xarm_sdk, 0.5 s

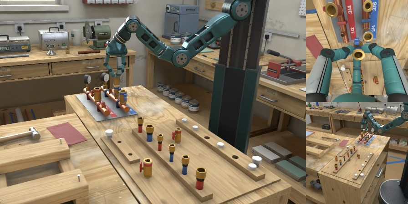R 439 -427 202, 3 -2 -100, -38 92 -3, 19, tips 0 -15 152, 17 10 152, -16 9 151. Base. Camera 1513 369 594, -81 -45 -37, -49 87 3
arm.set_servo_cartesian([439.0, -427.2, 201.8, -178.2, 1.2, -157.7])
arm.set_gripper_position(110)
arm.move_thumb(0.0, -15.1, 151.7)
arm.move_index(17.2, 9.9, 152.2)
arm.move_middle(-16.0, 9.3, 151.0)
base.move(0.0, 0.0, 0.0)

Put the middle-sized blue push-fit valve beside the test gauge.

arm.set_servo_cartesian([360.2, -522.4, 194.3, -179.3, 0.2, -171.3])
arm.set_gripper_position(179)
arm.move_thumb(1.0, 17.9, 128.7)
arm.move_index(-24.8, -16.1, 113.2)
arm.move_middle(21.7, -11.6, 118.3)
